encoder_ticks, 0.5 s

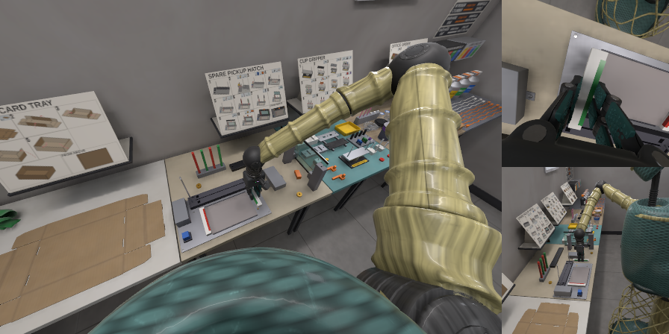R joints 113 34 45 127 87 53 -108, 553 -111 93, 0 0 -100, -24 97 0, 22. Torso joints 773. Base. Head -11 48. Camera 127 -16 760, 65 -13 -75, -19 -98 0
3334,2436,2556,3491,3042,2655,815,22,773,0,0,2048,1923,2596

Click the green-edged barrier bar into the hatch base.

3291,2429,2540,3476,2985,2636,840,10,775,0,0,2048,1924,2596
